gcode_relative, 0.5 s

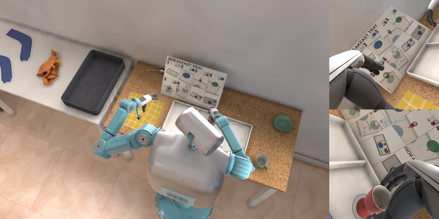R 456 -25 63, 9 5 -99, 87 49 11, 63, tips 14 7 124, 22 85 126, 4 84 125. L 348 371 192, 23 -11 -97, -88 40 -26, 96, tips 15 12 123, 21 -106 124, 4 -106 125. Base. Camera -419 -98 1847, 41 20 -89, 36 -93 -4

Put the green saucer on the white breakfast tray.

T1 G91 G1 X-0.1 Y0.0 Z15.7 A0.0 B0.0 C0.0 S66.6
T1 M100 (thumb) 0.9 0.5 0.1
T1 M100 (index) -0.9 -0.5 0.0
